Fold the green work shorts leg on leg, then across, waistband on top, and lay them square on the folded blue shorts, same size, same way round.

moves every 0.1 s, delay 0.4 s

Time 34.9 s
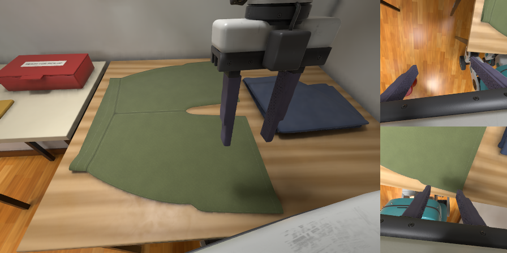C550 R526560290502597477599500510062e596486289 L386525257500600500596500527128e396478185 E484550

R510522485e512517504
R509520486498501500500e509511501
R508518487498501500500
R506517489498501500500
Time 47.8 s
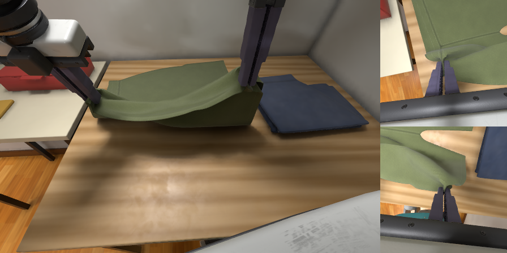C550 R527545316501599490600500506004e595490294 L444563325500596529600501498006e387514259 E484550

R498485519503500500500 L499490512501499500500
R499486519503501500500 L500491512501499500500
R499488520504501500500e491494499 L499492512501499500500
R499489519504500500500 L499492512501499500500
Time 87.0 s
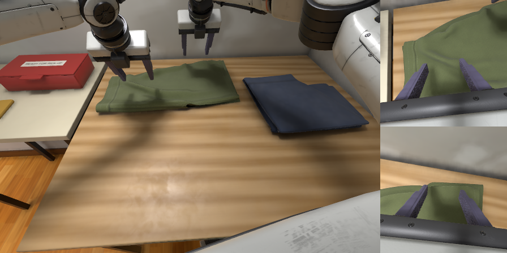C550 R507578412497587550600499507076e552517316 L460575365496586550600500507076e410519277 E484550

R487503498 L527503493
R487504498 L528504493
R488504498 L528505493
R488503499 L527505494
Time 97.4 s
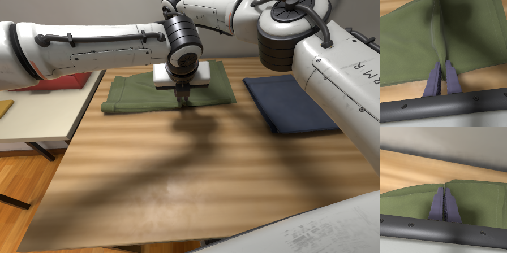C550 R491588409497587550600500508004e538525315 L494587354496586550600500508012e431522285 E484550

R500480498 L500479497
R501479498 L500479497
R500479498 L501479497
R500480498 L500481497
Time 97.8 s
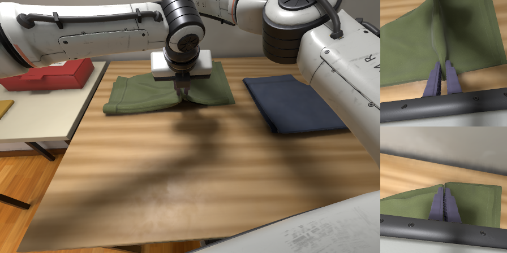C550 R491580408497587550600500508004e538521315 L495580354496586550600500508012e431519284 E484550

R500484498 L501483498e502489497
R500486498 L500485499e502490497
R500490499 L500490499e501494498
R500493499 L500494499
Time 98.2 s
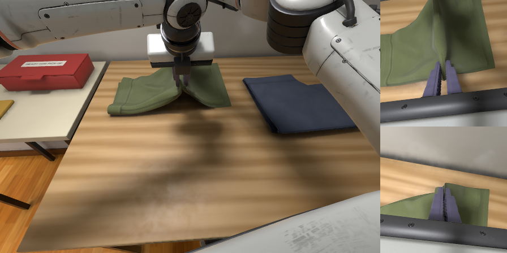C550 R491571407497587550600500508004e539517314 L495571352496586550600500508011e431515283 E484550

L500497499
hold
hold
hold
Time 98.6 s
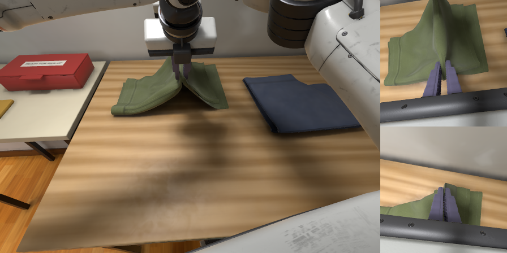C550 R491565407497587550600500507004e538514313 L495565352496587550600500508011e432511282 E484550

hold
R500502500 L500502500
R500505500 L500504500
R500508500 L500508500
R500511500 L500511500
R500513501e502500500 L500513501
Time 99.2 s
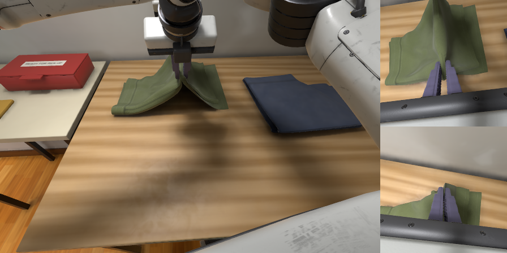C550 R491565406497587550600500508004e538514313 L495565352496586550600500508011e431510282 E484550

R501515501e502501501 L500515501
R500515500e504504502 L500516500
R500516500 L500515500
R500514500 L500514500
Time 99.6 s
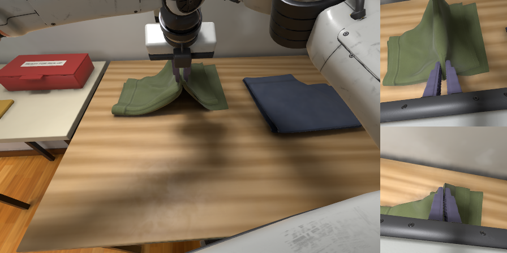C550 R491568406497587550600500508004e539515313 L495568352496586550600500508011e431512282 E484550

R500512499 L500512500
R500509500 L500509500
R500506500 L500506500
hold
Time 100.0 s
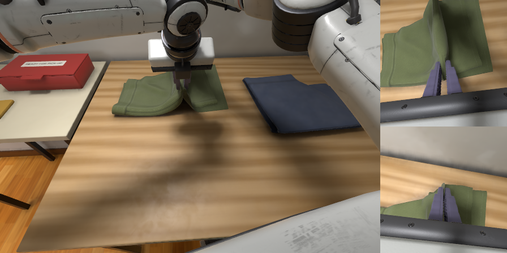C550 R491575407497587550600500507004e540516314 L495575352496586550600500508011e431515283 E484550

hold
hold
R500500500500500500521
R499501500500500500540
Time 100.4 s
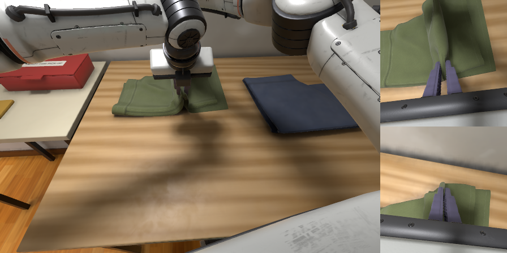C550 R491579407497587550600500507004e541518315 L495579352496586550600500508011e431517284 E484550

R498501500500500500540
R497502499500500500540
R497502498500500500540
R497503498500500500540
R497504499500500500533
R496506498500500500515
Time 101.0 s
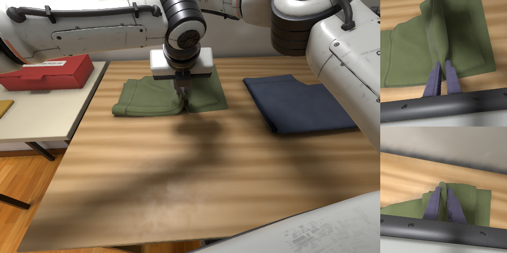C550 R491580406497587550600500508027e540518315 L495579352496586550600500508011e431518284 E484550

R496507497
R495508497
R496507499
R497505499
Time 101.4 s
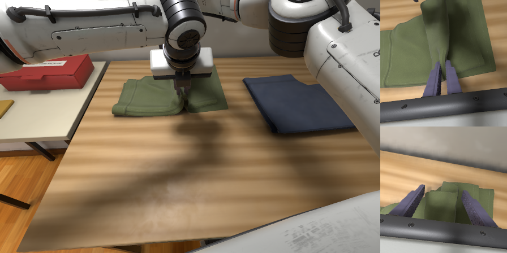C550 R489581406497587550600500507093e540519315 L495579352496586550600500508011e431517284 E484550

R499503499
hold
hold
hold
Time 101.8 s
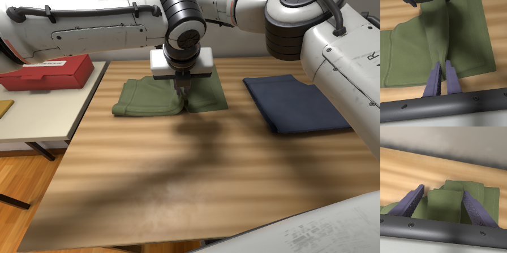C550 R487585405497587550600500508093e539520315 L495579352496586550600500508011e431517284 E484550

R502502500500500500506
R503504500500500500510
R503506500
R502508499
R501509499
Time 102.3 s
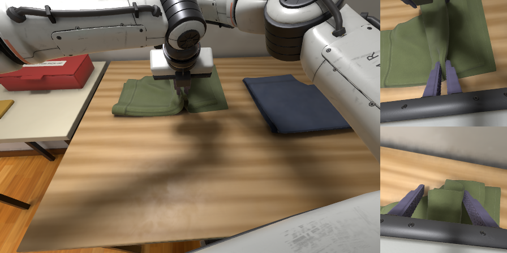C550 R487585404497587550600500508093e539520315 L495579352496586550600500508011e431517284 E484550

R501508500
R501508500
R500508499
R500506500
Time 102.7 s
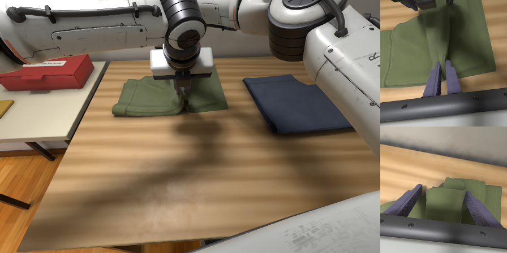C550 R488588404497587550600500507103e541520315 L495579352496586550600500508011e431518284 E484550

R500504500500500500503
R500502500
R502501500500500500509
R504500500
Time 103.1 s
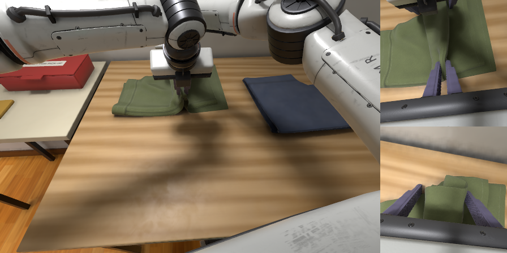C550 R489592404497587550600500508103e541522316 L495579352496586550600500508011e431518284 E484550

R505500500500500500508
R506500501
R507500501500500500504
R507501501
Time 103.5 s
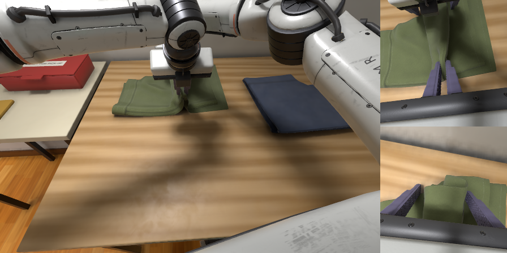C550 R489592404497587550600500507111e541522316 L495579352496586550600500508011e431517284 E484550

R507501500500500500504
R506500500
R506500500500500500504
R504501501
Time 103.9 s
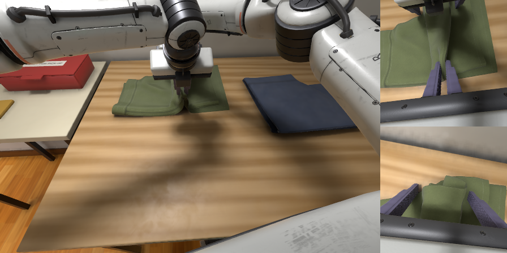C550 R492592404497587550600499508120e544521316 L495579352496586550600500508011e431518284 E484550

R502501500
hold
R501500500
hold
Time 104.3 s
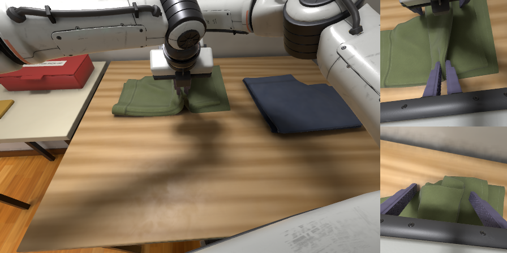C550 R494592404497586550600499508128e547520317 L495579352496586550600500508011e431518284 E484550

hold
R500497500 L500500500500500500519
R500493500 L500500500500500500534
R500487500 L500499500
R500483500 L500498500500500500540
R500481501 L500498500500500500537
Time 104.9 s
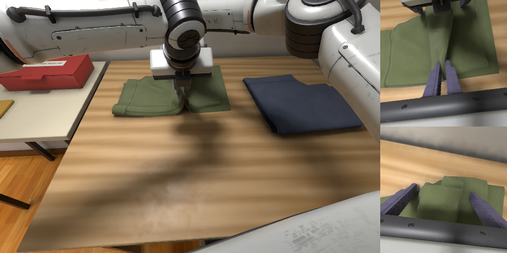C550 R495592404497587550600499508128e547520317 L495579352496586550600500508011e431518284 E484550

R500482500 L500497500
R500482500 L500492499
R500482500 L500486498
R501483499 L500480497
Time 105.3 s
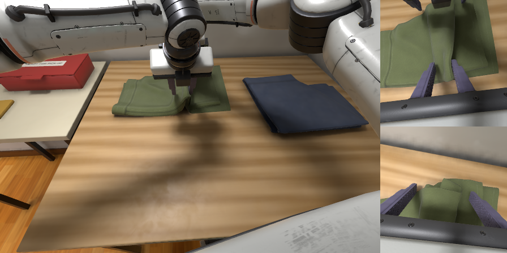C550 R495586404497587550600499508128e548518316 L495579352496587550600500508050e431517284 E484550

R502484499500500500487 L499477497
R503487499 L499480497e500487496
R503491499499501500467 L498485498499500500495
R505496498 L493493502
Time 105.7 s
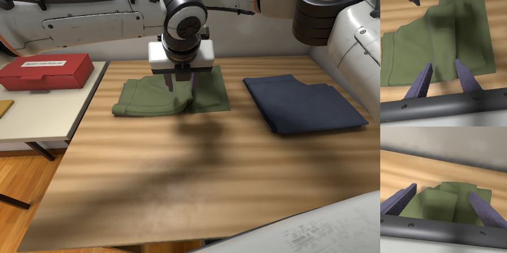C550 R495578404497587550600499508128e548515315 L495574351496587550600500507055e431516283 E484550

R508500496498500500460 L486500505498500500490
R512502494497500500466 L478503508497500500500
R515503491497500500467 L472504511497500500491
R517504488497500500500 L467505513497500500500
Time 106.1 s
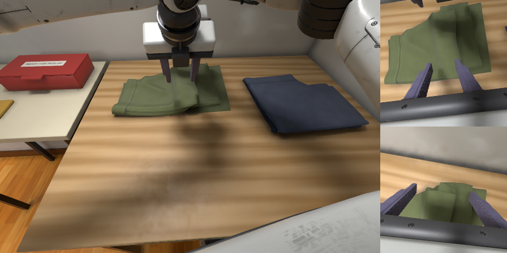C550 R496573404497587550600500507128e548512315 L494567350496587550600500507055e430511282 E484550

R518505487497500499485 L464506514497500500495
R518505487497500499500e519492497 L465507515498500499500
R516506488497500500490 L468508516498500499495
R513505488497500500500 L475508514497500500500
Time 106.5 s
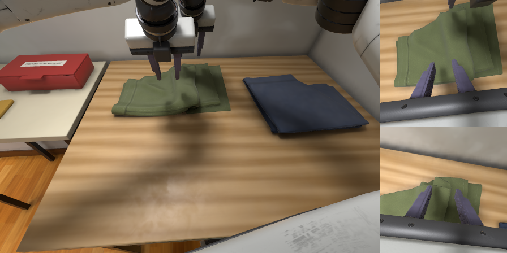C550 R502574400497589546600500507055e554510315 L484567355496589546600500507040e425513281 E484550

R510507489497500500500 L483508512
R506508490497500500500 L489511510498500500500
R504509491497500499500 L493514510498500500500e507506505
R502512491497500499500 L497517510498500500500e509506505
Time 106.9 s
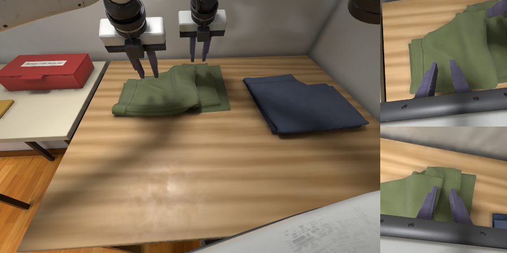C550 R509576395497590543600500507030e564507314 L469571361498591542600499507030e418517280 E484550

R502514491497501500500 L498519509498500500500e509508505
R502514492 L497520508498500500500
R502513493498500500500 L498518506498500500500
R502510495497500500500 L499514504498500500500
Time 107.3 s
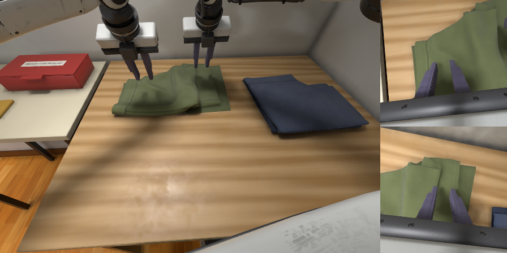C550 R512580390498592539600499507030e568507313 L464576366498592539600500507030e419520281 E484550

R501506496497500500500 L499509503498500500500
R500503498 L499504502
hold
L500500500
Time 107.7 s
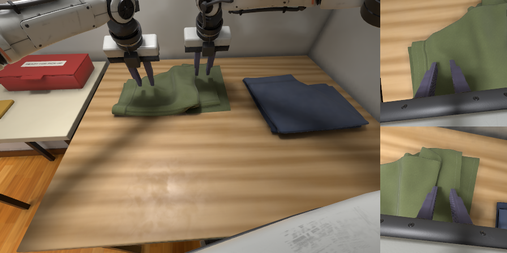C550 R513586387498593536600500506030e569509314 L463585369498594535600500507030e422524283 E484550

hold
R500500500 L500501500
R500503499 L500504500
R501506499 L501507500
R502510498 L501511500
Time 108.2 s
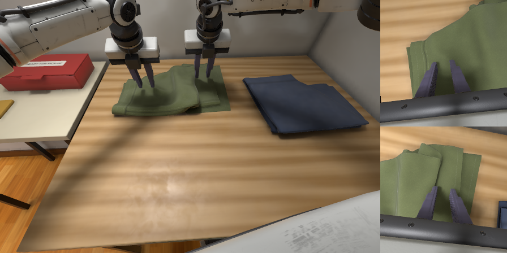C550 R513587386498594534600500506030e569510314 L463586370498594534600500507030e424526284 E484550

R502512498 L501513500
R502510498 L500512500
R503507498 L500509500
R503504499 L500505500
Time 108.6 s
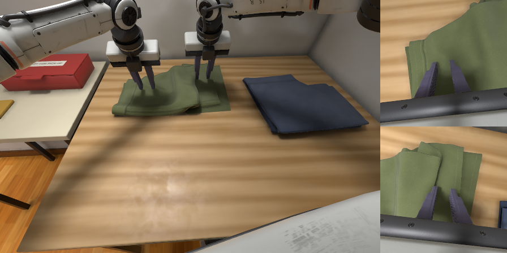C550 R513589386498594534600500506030e569510314 L464588370498594534600500507030e424526284 E484550

R504502500 L499502500
R506502501 L497502500
R507501501 L496502500
R507501501 L494502500
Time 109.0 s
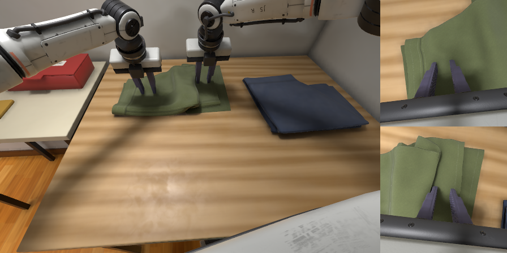C550 R514593385498594534600500507030e571511314 L464593370498594534600500507030e424529284 E484550

R508502502 L493502500
R508502502 L492502500
R509501501 L492502500
R510501501 L491502500
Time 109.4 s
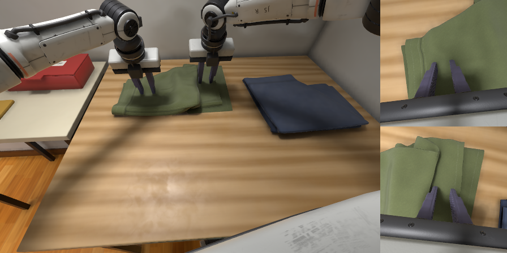C550 R516593385498594534600500506030e572511314 L463593370498594534600500507030e423529284 E484550

R510502502 L490502500
R510501502 L489502500
R510501502 L489502500
R510502502 L490502500
